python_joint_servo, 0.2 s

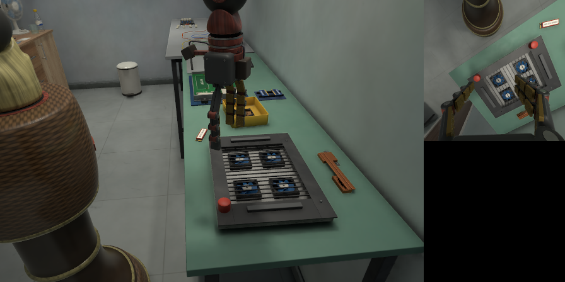R joints 45 17 31 86 0 45 9, 451 -415 185, 1 0 -100, 81 59 0, 100. Torso joints 311. Camera 164 -875 493, 41 75 -52, 87 -49 -3
arm.servo_j([0.782, 0.297, 0.547, 1.500, 0.007, 0.788, 0.155])
arm.gripper.move(0.100)
torso.move(0.311)

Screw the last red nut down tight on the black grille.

arm.servo_j([0.781, 0.295, 0.547, 1.502, 0.010, 0.789, 0.131])
